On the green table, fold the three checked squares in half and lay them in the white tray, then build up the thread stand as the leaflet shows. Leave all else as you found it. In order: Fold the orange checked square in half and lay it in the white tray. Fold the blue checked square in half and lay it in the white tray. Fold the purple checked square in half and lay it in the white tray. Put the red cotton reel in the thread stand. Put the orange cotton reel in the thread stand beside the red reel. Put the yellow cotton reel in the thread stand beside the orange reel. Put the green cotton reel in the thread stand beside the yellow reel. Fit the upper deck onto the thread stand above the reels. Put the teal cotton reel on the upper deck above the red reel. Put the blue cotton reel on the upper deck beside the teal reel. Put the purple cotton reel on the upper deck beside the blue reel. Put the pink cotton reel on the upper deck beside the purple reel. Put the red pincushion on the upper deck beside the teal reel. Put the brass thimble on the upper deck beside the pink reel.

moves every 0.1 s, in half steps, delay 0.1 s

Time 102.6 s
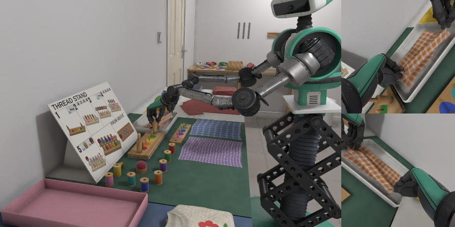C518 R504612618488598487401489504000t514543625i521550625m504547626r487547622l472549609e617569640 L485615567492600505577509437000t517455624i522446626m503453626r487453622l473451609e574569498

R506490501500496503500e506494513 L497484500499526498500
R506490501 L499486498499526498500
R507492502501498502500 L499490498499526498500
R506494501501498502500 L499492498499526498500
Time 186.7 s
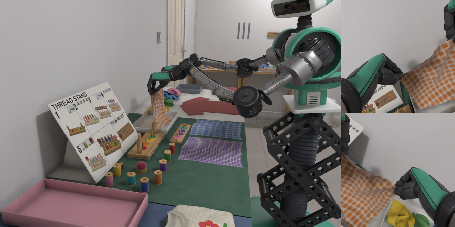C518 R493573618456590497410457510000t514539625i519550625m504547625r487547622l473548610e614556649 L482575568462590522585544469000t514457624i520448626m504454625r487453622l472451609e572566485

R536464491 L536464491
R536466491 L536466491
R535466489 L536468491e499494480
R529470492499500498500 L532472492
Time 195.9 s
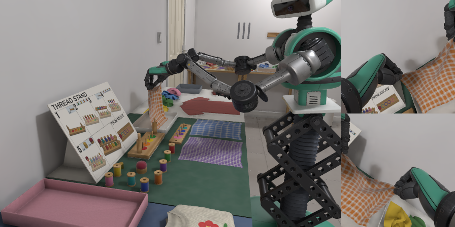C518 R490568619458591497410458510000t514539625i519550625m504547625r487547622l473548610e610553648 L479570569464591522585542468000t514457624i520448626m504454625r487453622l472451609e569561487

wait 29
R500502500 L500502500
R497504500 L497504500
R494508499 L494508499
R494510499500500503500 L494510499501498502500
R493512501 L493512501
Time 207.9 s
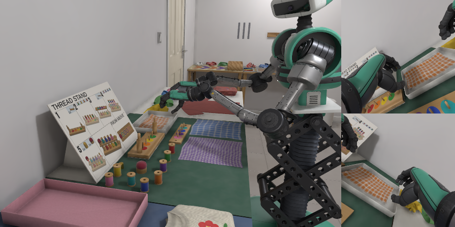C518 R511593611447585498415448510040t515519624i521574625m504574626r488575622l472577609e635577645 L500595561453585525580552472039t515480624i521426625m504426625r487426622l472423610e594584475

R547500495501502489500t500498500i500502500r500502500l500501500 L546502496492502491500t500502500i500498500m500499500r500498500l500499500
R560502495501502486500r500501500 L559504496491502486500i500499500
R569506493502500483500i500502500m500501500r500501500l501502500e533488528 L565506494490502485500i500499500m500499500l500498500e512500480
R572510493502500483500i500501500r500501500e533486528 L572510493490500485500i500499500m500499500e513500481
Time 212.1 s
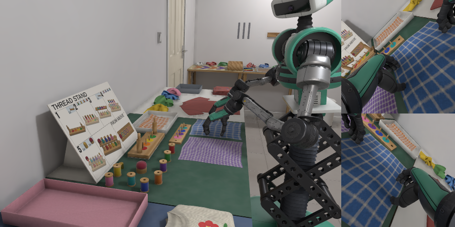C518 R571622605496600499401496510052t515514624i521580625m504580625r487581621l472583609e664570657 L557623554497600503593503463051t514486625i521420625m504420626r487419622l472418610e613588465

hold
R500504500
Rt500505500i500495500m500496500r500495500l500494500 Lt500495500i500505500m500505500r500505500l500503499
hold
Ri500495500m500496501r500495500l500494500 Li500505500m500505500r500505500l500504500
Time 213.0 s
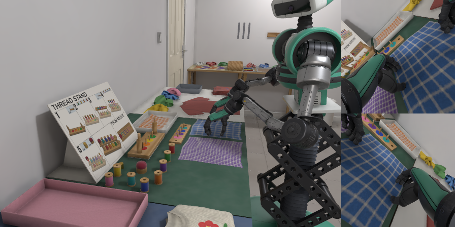C518 R572622604497600499401497510043t514515625i521572625m504574626r487573622l472573609e664570657 L557624554498600503593503463042t515485625i521428626m504429626r487428622l472426609e613588465

Ri500495500m500495500r500495500l500495500 Lt501494500i500506500m500506500r500506500l500505500
Rt501507500i500495500m500494500r500495500l500495500 Lt501493500i500506500m500506500r500506500l500505500
Rt500503499i500495500m500494500r500495500l500495500 Li500506500m500506500r500506500l500505500
Ri500495500m500494500r500495500l500495500 Lt500492500i500506500m500506500r500506500l500505500
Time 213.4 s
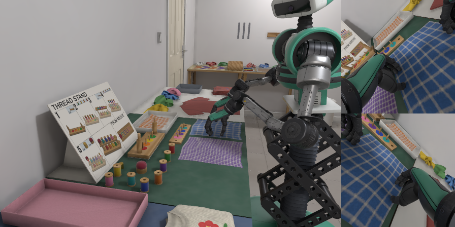C518 R572622604497600499401497510036t515516625i521566625m504567626r487567622l472567609e664570657 L557623554498600503593503463035t515485625i521435626m504436626r487435622l472432609e613588465

Ri500495500m500494500r500495500l500495500 Lt500491500i500506500m500506500r500506499l501505500
Ri500495500m500494500r500495500l501495500 Lt500490500i500506500m500506500r500506499l501505500
Ri500495500m500494500r500495500l501495500 L497506500t501488499i500506500m500506500r500506500l500505500
Ri500495500m500494500r500495500l500495500 Lt501492499i500506500m500506500r500505500l500505500
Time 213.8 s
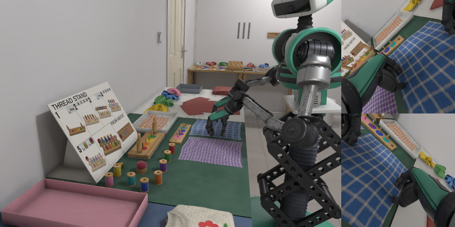C518 R572622604497600499401497510029t515515624i521560626m504559626r487560622l472560609e664570657 L558623554498600503593503463026t514484625i521442626m504443626r487443621l473438609e613588465

Ri500494500m500494499r500495500l500495500 L497504500i500507500m500506500r500505500l500505500
R498506501i500494500m500494499r500495500l500495500 Li500507499m500506499r500506500l500505500
Ri500494499m500494499r500495500l500495500 Lt501491499i500503499m500501499r500506500l500506500
Ri500494499m500495500r500495500l500495500 L497504500t501486498i499504499m500502499l500507500
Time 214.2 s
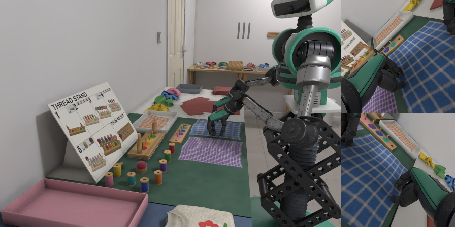C518 R571622604496600499401496510021t515517624i521553626m504553625r487554622l472554609e664570657 L558623554498600503593503463016t515481625i521450626m504451626r487449622l472444609e613588465

Rt501505500i500497499m500499500r500494500 Lt501480497i499505498m500502499
R498506501t501512499i500496499m500499499 Lt502477495i499508497m501505498
Rt501520497i499493497m500497498 Lt501483495i499507497m501505498
Rt502524495i499493497m501495498 L500502500t501488496i499508497m500504499
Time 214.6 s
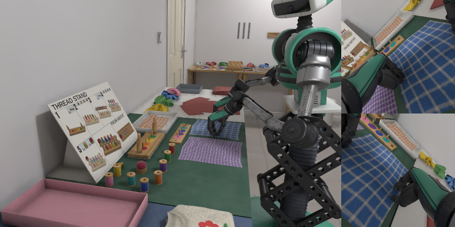C518 R571622604496600499401497510014t515518624i521546624m504549625r487548622l472549609e664570657 L557624554498600503593503463000t515465623i520454624m504454624r487453622l472451609e613588464

Rt502521495i499493497m501495498 L498504501m500503499
Rt501512497m500496499 L498506501t502489496i500509496
Rt501511498 L500508500t502488496
R498504501t501511497
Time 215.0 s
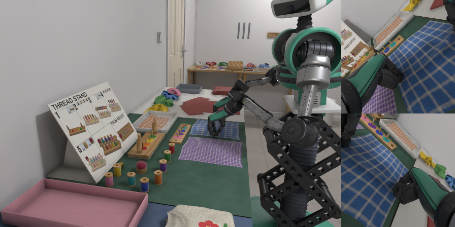C518 R571623605496600499401496510000t515534622i520543623m505544623r487547622l472549609e665570657 L557624554497600503593504463000t514464623i520455624m504456624r487453622l472451609e614588465

R498506501t502512497
hold
hold
Rt502512496
hold
R498504501 L499506498
hold
hold
R498506501 L499508498
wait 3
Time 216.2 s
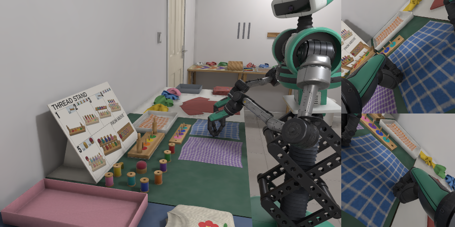C518 R572623604496600499401496510000t515535623i521544623m504543623r487547622l472549609e665570657 L557624554497600503593504463000t514463622i521455624m504456623r487453622l472451609e614588464

L500506500
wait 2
R494496505499502496500 L496498498499500496500
R489488506497502493500 L494490499498500491500
R490486503 L494488499499500493500
R497492500497500497500
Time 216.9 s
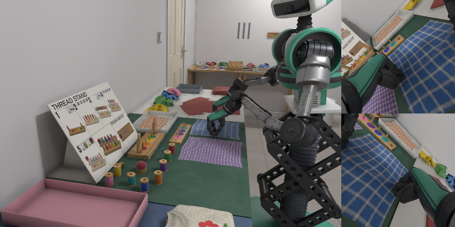C518 R570621605499600497401500511000t515535622i521544623m504543623r487547622l472549609e663571657 L557623554501600502593500463000t514463623i521456623m504456624r487453622l472451609e613588465

hold
hold
Li499503498m500498499r500496500l500496500
hold
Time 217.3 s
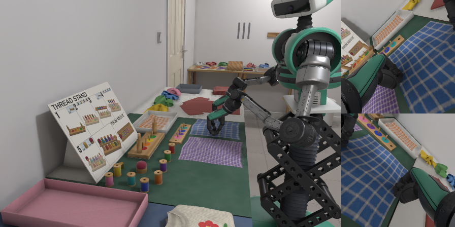C518 R570621605500600497401500511000t515535622i521544623m504543623r487547622l472549609e663570657 L557623554501600503593500463000t514463623i521456623m504456624r487453622l472451609e612588465

R498498501t502509498i500497499m500502501r500503500l500502500 L498498501t502490497i500498500m500496500r500494500l499495500
Rt501507500i500503501m500506502r500505500l500504500 L498496501t501494499i501494501m500495501l500496500
R496496501t500498501i501513502m500511501r500512500l500511500 L496496501t500504501i501486501m500490501r500491500l500492500
Rt500491501i501520502m500517501r500515500l500514500 L496496501t500512502i501481502m500486501r501489500l500488500
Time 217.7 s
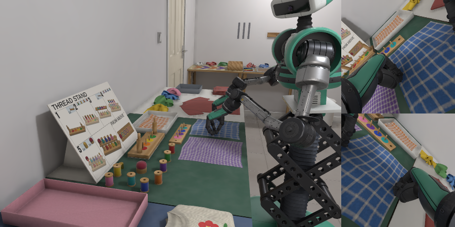C518 R570620605500600497401501511000t515537623i521546624m504547624r487550622l472552609e662570657 L556622554501600503593500463000t514462623i521452625m504451624r487447621l472445609e612588466

R497498500t500485501i501523501m500518501r500519500l500517500 Lt500518501i501479500m500484501r501486500l500482500
Rt500485501i499518500m500518501r501512500l499516500 Lt500515501i500482500m500482501r500484500l500485500
Ri499511499m500513500r500511500l500511500 L500500500m500487501r500489500l501489500
Rm500508500l501507500 Li499496500r500493500
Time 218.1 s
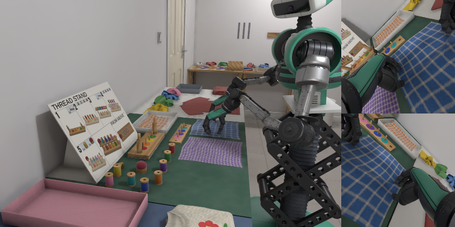C518 R570620605500600497401501511033t515522624i521571626m504569625r488569622l472572609e662570657 L556622554501600503593500463034t514479624i521428626m504431625r488429621l472427609e611588466

Ri500502500l501503500 Lt501501500i500499500
hold
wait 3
R500504500 L500504500
R500508500501498502500 L500508500503500500500
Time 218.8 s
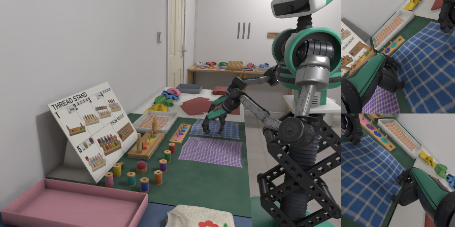C518 R570620605500600497401500511040t515519625i521574625m504574625r487574622l473577609e662570657 L556622554501600503593500463040t515481624i521426626m504426625r488425621l473423609e611588466

R500510500 L500510500
R500510500 L500510500
R500506500498500501500
L500502500
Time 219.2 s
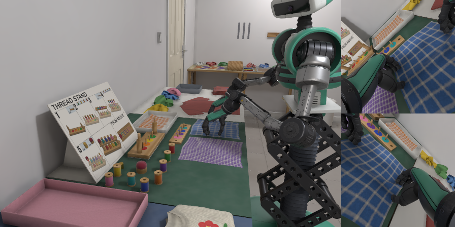C518 R570622605499600497401500510040t515519625i521574625m504574625r487574622l473577609e662571657 L556624554501600504593500463040t515481624i521426626m504426625r488425621l473423609e612588465

R500500500
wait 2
R500502500 L500502500m499499500
R500504500 L500504500
L500506500
R500506500
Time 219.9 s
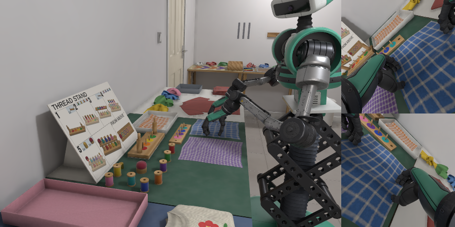C518 R569622605499600497401499510040t515519625i521574625m504574625r487574622l473577609e663571657 L556624554501600504593500463040t515480624i521426626m504426625r488425621l473423609e612588465

Rt501501500
L500508500
R500508500 Lm500499501
Rm501501501
R500506500 Lt501500501
L500506500
Rt500504499i500498499m500500501r500495500l500495500 Lt501497500i500503499m501500500r500505500l500505500
Rt501511498i500495499m500498499r500494500l500494500 Lt501491498i500507499m500503499r500507500l500507500
Rt501517497i500492499m500496499 Lt501485497i500509499m500505499
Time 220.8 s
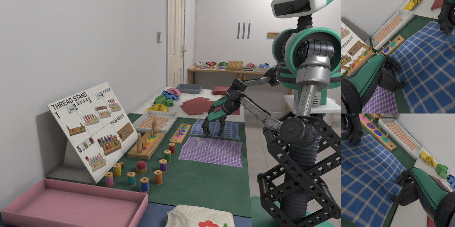C518 R569622605498600497401499510038t515521624i521573625m504573625r487572622l472574609e663571657 L556624554501600504593500463038t515480625i521427625m504426625r488428622l473426609e612589466

R502506499t501515497i500493499 Lt501486497i500506499m500504499
R502506499t500507499m500496500r500498500l500498500 Lt501491499m500503500r500502500l500502500
Rt499488502i500506501m500500501r500504500l500504500 L502506499t500500501m500503500r500503500l500503500
R503508497t499487503i500506502m500499502r500503500l500503500 Lt500503501i500499501m500502501
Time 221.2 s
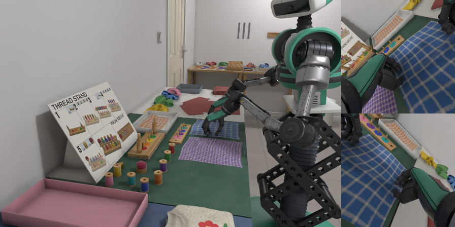C518 R569623605498600497401498510018t516535622i521565624m504572624r487568622l472570609e663571656 L556624554501600504593501463020t516467622i521435624m504429624r488433621l473431609e612589465

L502506499t500505501i500497501m500501501r500499500l500499500
Rt500495501 L502508499t499509501i500495501m500500501r500495500l500495500
R504508499t500495501m500499501 Lt499508502r500494500l500494500
Rt500500501i500498499r500496500l500496500 Li500498501m500501501r500498500l500498500
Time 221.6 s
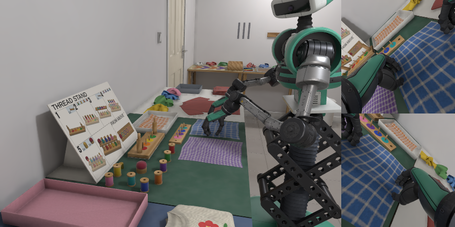C518 R569622605498600497401498510031t515525624i521571626m504571625r487571622l472573609e663571656 L555624554500600504593501462025t515470623i521432625m504430624r488431621l473429609e612588465

Rt500505499i500496499m500499500r500494500l500494500 Lt499507502m500501501
Rt501510498i500494499m500497499 Lt499509502
Rt501510497i500495499 Lm500501501
R502506499t500506499 L503508497t499510502m500501501
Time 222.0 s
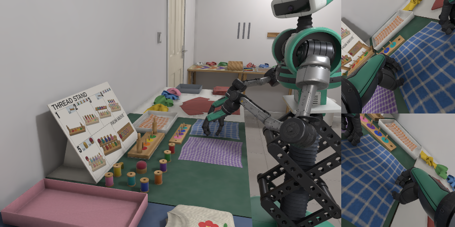C518 R569622605498600497401498510023t516531623i521566625m504572625r487566622l472568609e663571656 L555624554500600504593501463025t515471624i521431626m504430625r488430621l472428609e612589465

Rt500501500i500499500r500499500l500499500 Lt499511502
R504506499t500503500i500498500m501496500 Lt499505501i500502500m500502501r500501500l500502500
R504508499t500506499i500496500m501495500r500499500l500498500 Lm500502500
Rt500504499i500497500r500499500 Lt500505501l500501500
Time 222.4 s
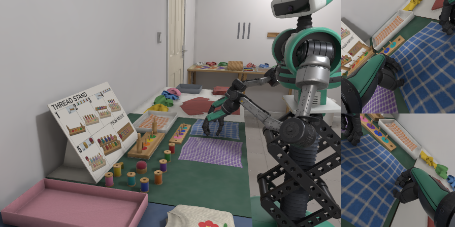C518 R569622605498600497401498510017t516536622i521563624m504572625r487565622l472567609e663571656 L555624554501600504593501463027t515473624i521431626m504431626r488431621l472429609e612589465

Rt500501500i500499500r500498500l500498500 Lm500503500
Rm500494500r500497500l500498500 L503508497t500499500i500503500m500502500r500505500l500504500
Rt500497501m500495500 Lt500494499i500505499m500503499r500507500l500507500
Rt500497501i500501500 Lt501490497i500507498m500504498r500507500
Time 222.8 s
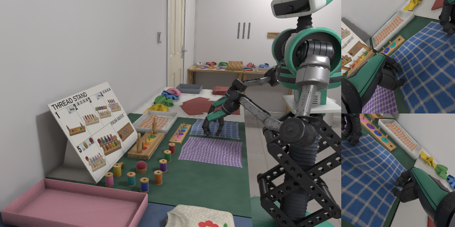C518 R569622605498600497401498510013t516538622i521562624m504571625r487562622l472564609e663571656 L555624554501600504593501462025t515473624i521434626m504431626r488434621l472432609e612588465

Rt500496501 Lt500492498i500504499m500504499l500504500
R504508499t499496501i500502501m500496500 Lt500495499i500501500
Rt499496501 Lt500499500
Rt500502500i500499500m500495500 Lt500496499i500501499m500502500r500501500l500501500
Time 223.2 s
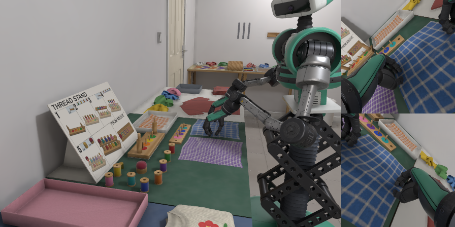C518 R569622605498600497401498510018t515534623i521563625m504571625r487561622l472564609e663571656 L556624554501600504593501462015t515466623i521439625m504435624r488439621l472437609e612589465

Rt501509497i500495498m500493499l500499500 L502506499t501493498i500503499m500503500
Rt501512496i500494498 Lt500494498m500502500
Rt501508498r500499500 L502508499t500498500i500501500
Rt500502500i500499500 Lt499510503i500494502m500500502r500495500l500495500
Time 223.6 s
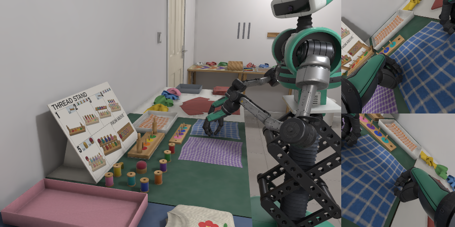C518 R569622605498600497401498510007t516542620i521559623m504568625r487561622l472563609e663571656 L555624554501600504593501462007t516461621i521442624m504435624r488440621l472438609e612589465

R500500500500500500500t500499501l500499500 L500500500500500500500m500500502
Ri500499500m501495499r500499500
Rm501496500r500498500l500498500 Lt500505501
Rt500501500i500498500m500497500 Lt500504501m500499501
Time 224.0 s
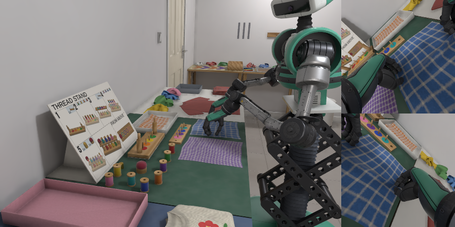C518 R569622605497600497400498510004t516542621i521558623m504564624r487560622l472562609e663571656 L555624554500600504593501462018t515469624i521436626m504436625r488435621l472433609e612589465

Lt500504501
Rr500499500l501499500 Lt500504501
Rt500499500r500499500l501498500 Lt500501500i500501499m500500501r500502500l500503500
R500502500t499497501i500501500r500501500l501500500 Li500502499l500502500
R500504500t499492502i500504501m500501501r500503500l500503500 L502506499i500501500
R500506500t499490503i500506502r500505500l500506500 Li500499500m500501500r500502500l500501500
R500508500t499491502m500502501 L502508499t500494499i500501500m500502499r500505500l500505500
